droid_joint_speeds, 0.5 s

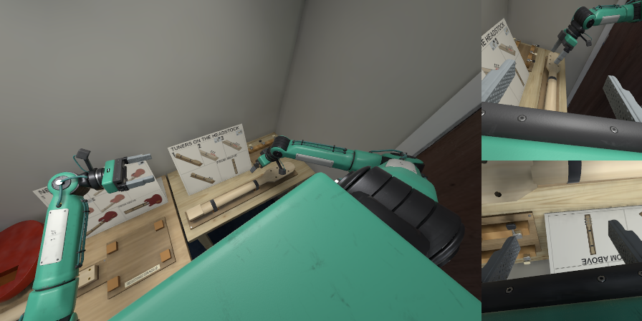R joints -3 64 -21 113 50 -59 30, 478 -419 1026, 36 10 -93, -6 99 8, 110. L joints 30 20 -24 93 -73 78 -57, 568 33 1255, -15 -98 -14, -98 13 14, 110. Torso joints 919. Base. Camera 118 -45 1704, 52 -35 -78, -56 -83 0

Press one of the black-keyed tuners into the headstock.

[0.09, -0.33, 0.00, -0.07, -0.29, -0.14, 0.03, 0.00, 0.00, 0.00, 0.00, 0.00, 0.00, 0.00, 0.00, 0.00, 0.000, 0.000, 0.000, 0.000]
